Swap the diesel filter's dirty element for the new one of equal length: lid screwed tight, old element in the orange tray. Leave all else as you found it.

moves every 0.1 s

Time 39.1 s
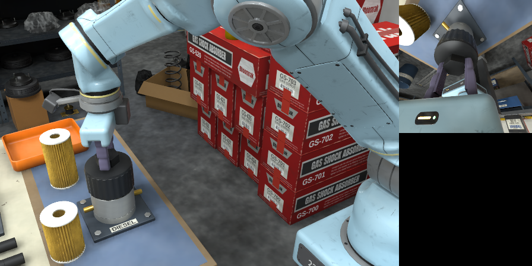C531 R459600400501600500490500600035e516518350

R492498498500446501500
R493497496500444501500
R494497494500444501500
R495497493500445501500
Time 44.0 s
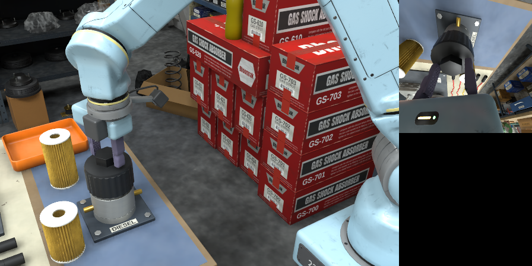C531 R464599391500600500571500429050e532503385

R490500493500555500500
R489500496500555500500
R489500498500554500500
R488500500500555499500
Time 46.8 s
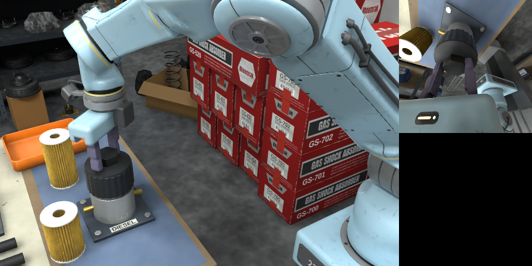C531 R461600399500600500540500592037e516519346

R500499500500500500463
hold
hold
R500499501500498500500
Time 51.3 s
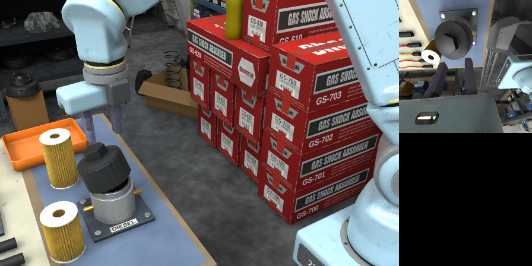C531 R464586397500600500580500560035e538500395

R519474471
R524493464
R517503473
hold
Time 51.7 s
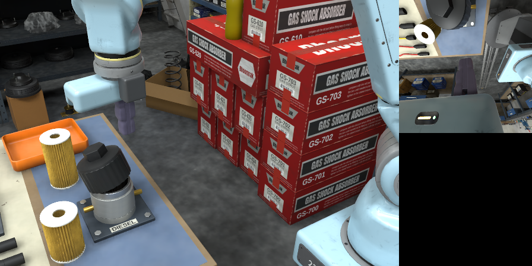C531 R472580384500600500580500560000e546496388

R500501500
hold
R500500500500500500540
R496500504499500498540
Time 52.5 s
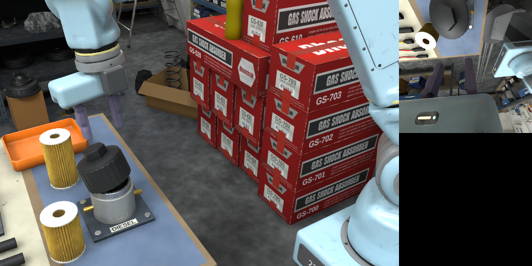C531 R464580391514599496578492562049e534502394

R472509528495499484500
R479509521496499487500
R485507514497499491500
R492504507
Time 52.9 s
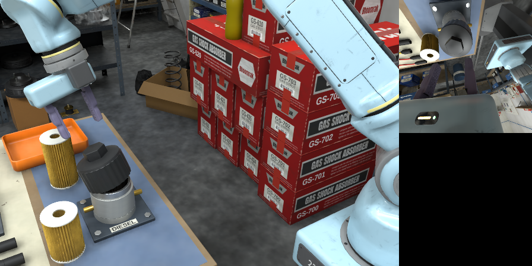C531 R455584401533594489574481564050e518516401

R498501502500500499500
R500500500
hold
hold
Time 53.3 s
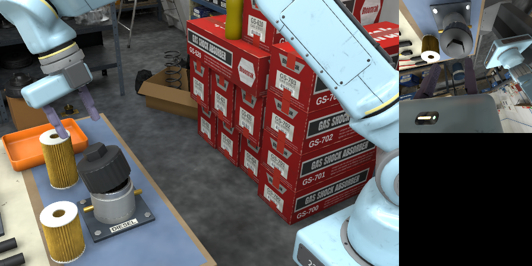C531 R454584402534594489574480564050e516517401

R502504500
R504509499501500500500
R505515498
R507521497501501500500
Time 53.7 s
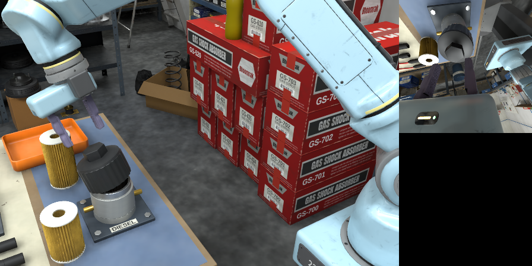C531 R456588401534594490574480564050e517517401

R507522497
R505518497
R502513497
R501509497
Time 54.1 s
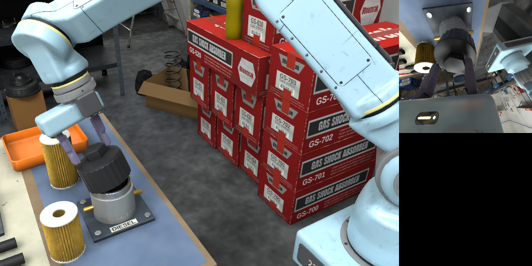C531 R458596400534594490575479563050e516517402

R501505498
R500502499
hold
hold
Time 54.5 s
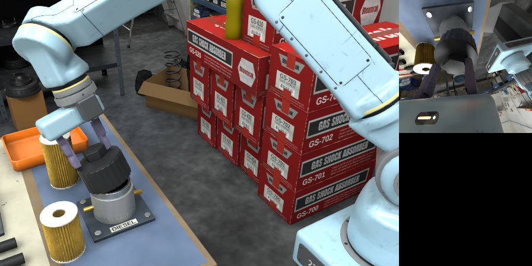C531 R458597399534594490575479563050e516518401

R500500500500500500460
R500500500500500500460
R500500500500500500460
R500500500500500500463
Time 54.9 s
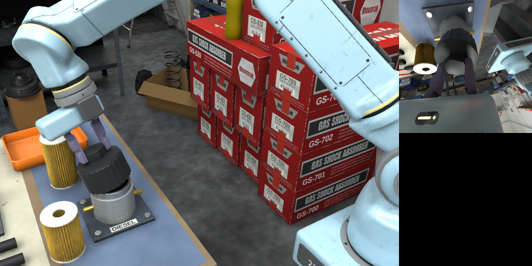C531 R458597399534594490575479563035e516518401

hold
hold
hold
R502496500501500503500
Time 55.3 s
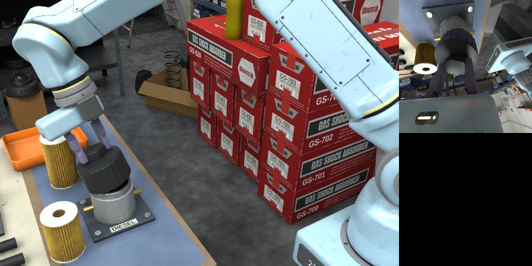C531 R458597399533594490575480563035e516518402

R504490499503500509500
R507484498504500513500
R508483498504500515500
R508483498503500516500
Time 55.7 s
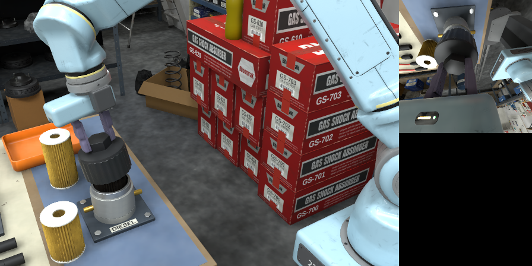C531 R461591399515599496578491562035e526509399

R508483498503500516500
R508480494503500512500
R510476489502500506500
R516479477
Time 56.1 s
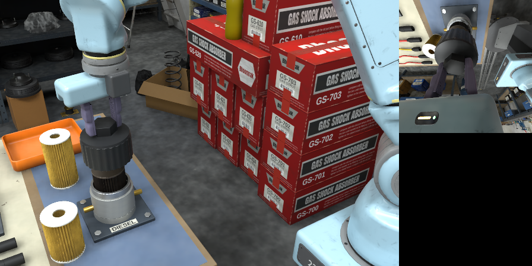C531 R465582395500600500579500562035e539500394

R523490465
R526507459
R525523461
R520535470
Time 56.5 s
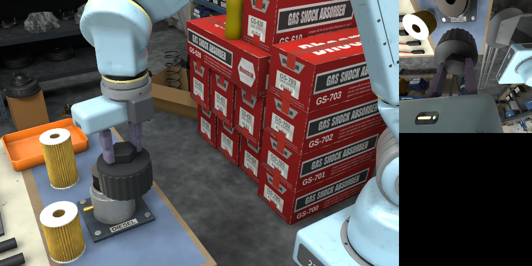C531 R475587378500600500578500562035e546496387

R516541477
R511541484
R507539490
R503535494
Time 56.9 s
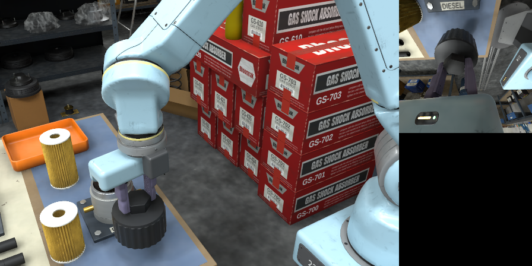C531 R479605372501600500579499562035e539498386

R502531497
R501525498
R500520500
R500515500
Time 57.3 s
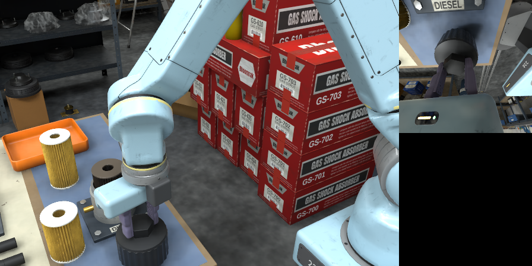C531 R479615372500600500578500562035e532502386

R500510500
R500505500
hold
R500502500
hold
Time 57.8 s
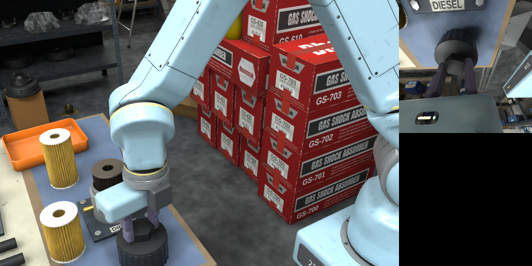C531 R479617371500600499578500562035e530503386

R500502500501500500537
hold
R500500500
R501494501
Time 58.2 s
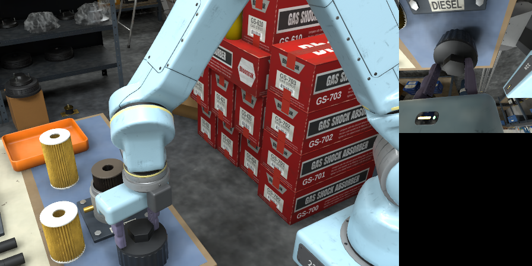C531 R479617371500600500578500562056e530504386

R503489503
R500481509500501500500
R494472516500502500500
R487471526500504500500
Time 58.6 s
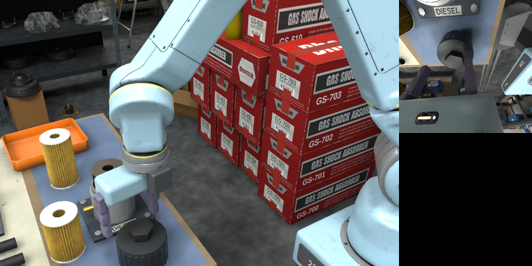C531 R479609375500600500579500561072e536500387

R482476536500505500500
R479484541500504500500
R479489541500504500500
R482497535500504500500
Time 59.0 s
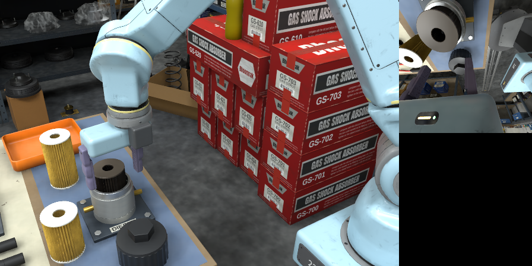C531 R472602390500600500583500556072e537501394

R486506527500504500500
R491514516500503500500
R494518506
R496516499
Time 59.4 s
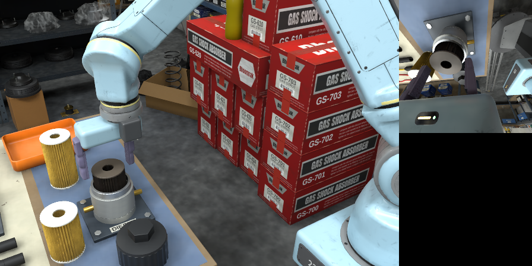C531 R467606400500600500585500552072e532505398

R497511497
R498505498
R499502499
hold
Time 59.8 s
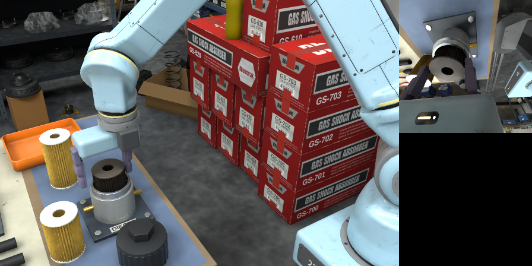C531 R466609399500600500585500552072e529506398

hold
R500500500500500500460
R500500500500500500460
R500500500500500500460
R500500500500500500460
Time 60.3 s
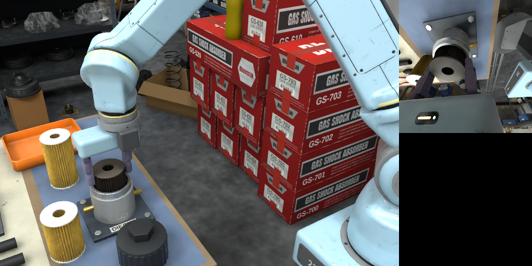C531 R466609399500600500585500552058e529506398

R500500500500500500490
R500500500500500500490
R500498500500500500490
R500492500
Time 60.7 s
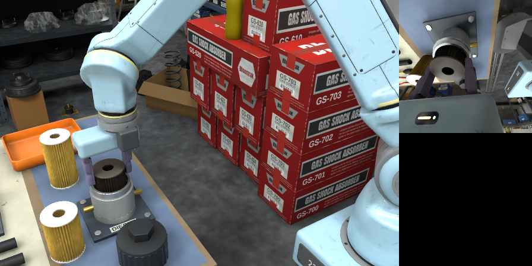C531 R466609399500600500585500552057e529506398

R500483500
R500474500
R500470500
R500467500
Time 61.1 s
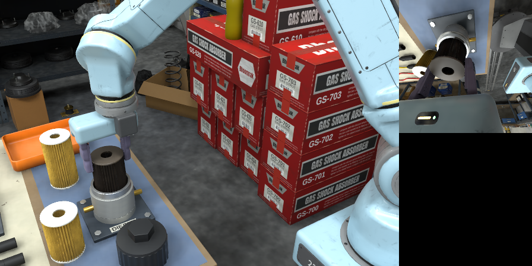C531 R466601399500600500585500552057e533503397

R500466500
R499466502500503500500
R495468506500506500500
R486473517500511500500
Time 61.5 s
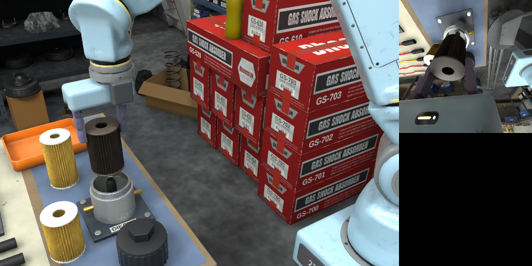C531 R465586400500600500587500549057e539500395

R478475529500516500500
R472481536500519500500
R470488539500519500500
R468495540500518500500
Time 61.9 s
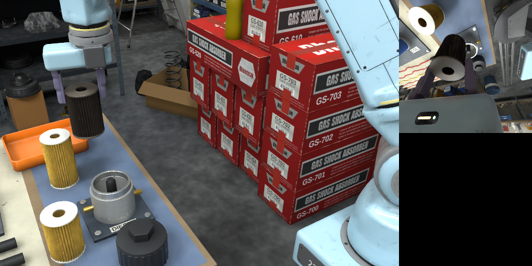C531 R454577415500600500597500524057e532505399

R468500541500517500500
R468505541500517500500
R469510541500517500500
R470517539500517501500
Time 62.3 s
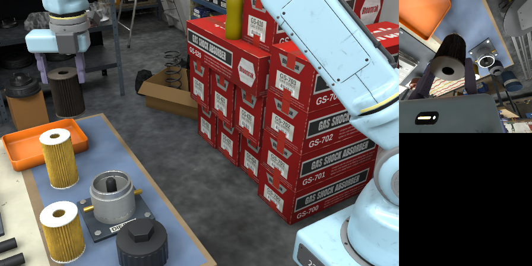C531 R442579430501600500600499502057e518518407

R471523536500517501500
R474529532500516500500
R478535528500514500500
R485536519500511500500
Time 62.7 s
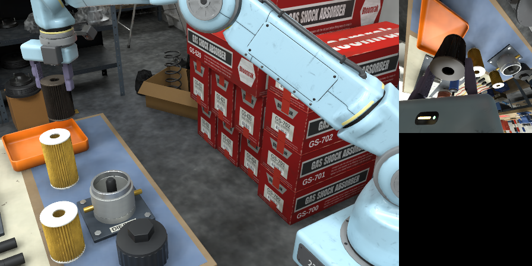C531 R431590446501600500597499477057e505538415

R491533512501509501500
R495525505501505501500
R499515502500502500500
R500506500500501500500
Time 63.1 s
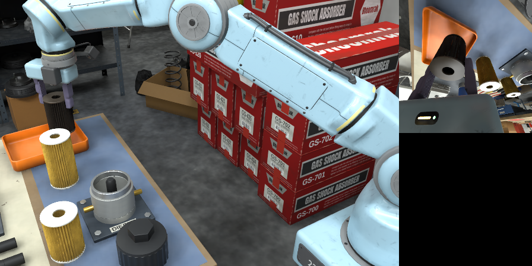C531 R428602450500600500594500466057e502544417

hold
hold
hold
R500505499
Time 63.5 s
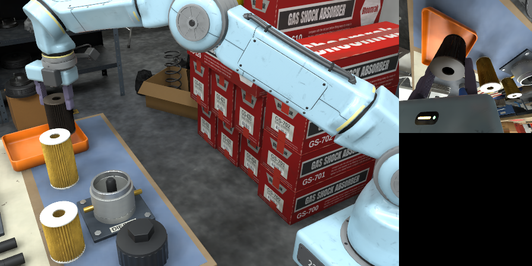C531 R428604450500600500594500466057e502544417

R500511498
R500516499
R500517500
R500515500
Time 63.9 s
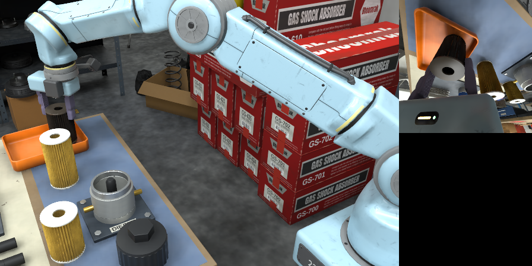C531 R428609450500600500594500466057e502545417

R500512500
R500508500
R500505501
R500502500
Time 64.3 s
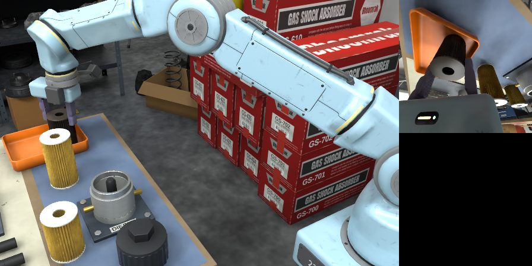C531 R428613450500600500594500466057e501546418

hold
hold
R500501500500500500515
R501499500
R504494499
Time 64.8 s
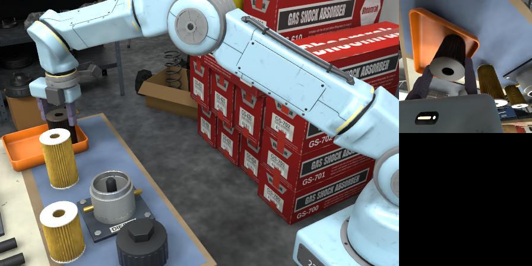C531 R428613450500600501594500466067e501546418

R506487497
R507476491499498500500
R507467483499495500500
R510470470500493500500
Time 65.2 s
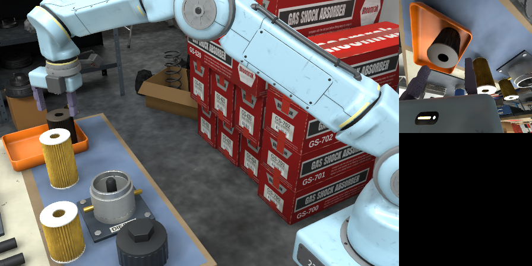C531 R430604446500600500595500469072e505538415

R513481459500492500500e517465483
R515488452500492500500e518466481
R517491453500493500500e517470479
R516494451500493499500e516474478
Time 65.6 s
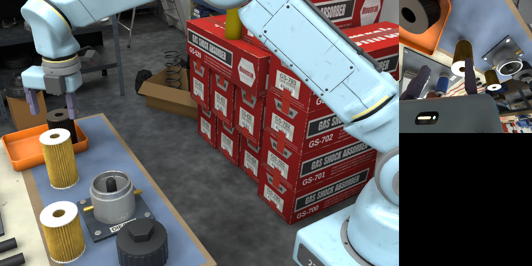C531 R436597427500600500598500480072e512523407

R516496451500493499500e515477479
R516497451500493500500e514480479
R516498452500493500500
R516499451500493500500
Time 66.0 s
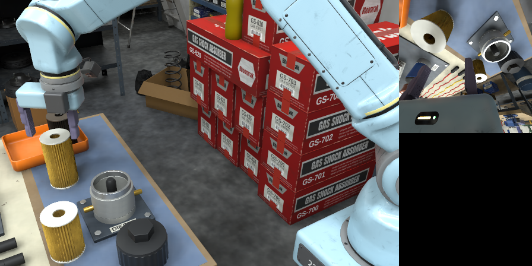C531 R443596405500600500600500490072e518514397

R516501452500493500500
R516503452500493500500
R516504452500493500500
R514506457500493500500
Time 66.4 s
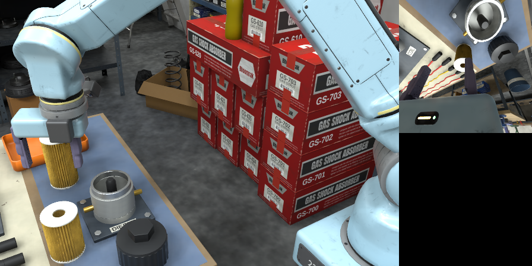C531 R449597384500600500600500501072e522509389

R511507466500493500500
R507508478500494499500
R504507487499496499500
R502505495
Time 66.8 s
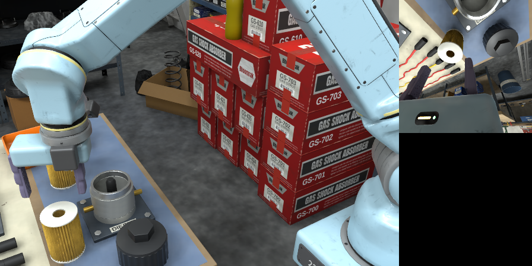C531 R452600374500600501600500509072e523509385

hold
R500500500
hold
R500501500
R499506500
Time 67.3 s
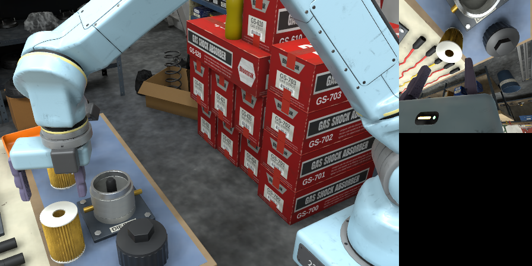C531 R452601373500600500600500510072e522509385

R499513499
R498521499
R498524499
R497522499
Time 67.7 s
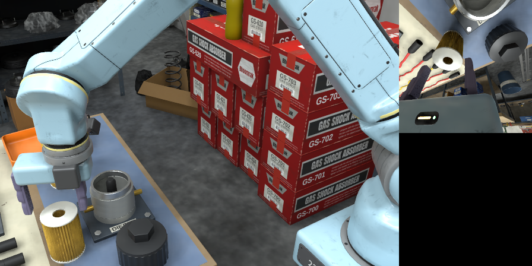C531 R452609373501600500600500510072e519512385

R496517499
R496512500
R496508500
hold
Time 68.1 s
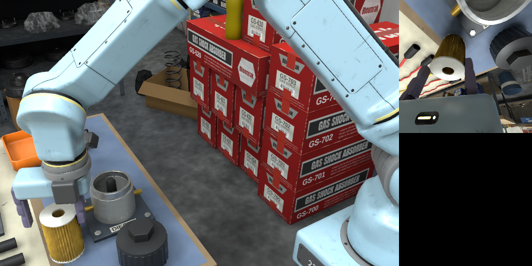C531 R450614373500600500600500510072e515515385

hold
hold
R500500500500500501479
hold
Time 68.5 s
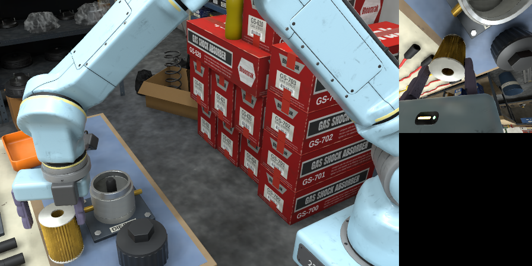C531 R450615373500600500600500510067e515515385

hold
hold
hold
hold
R500499500
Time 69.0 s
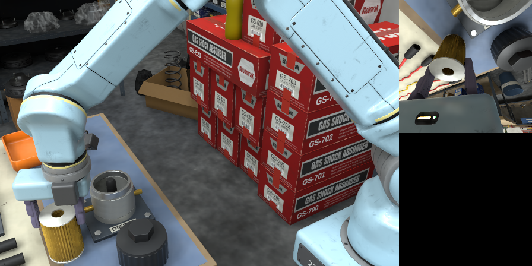C531 R450615373500600500600500510057e515515385

R500492500500500499490
R500483500
R501471501500498500500
R503461504500496500500
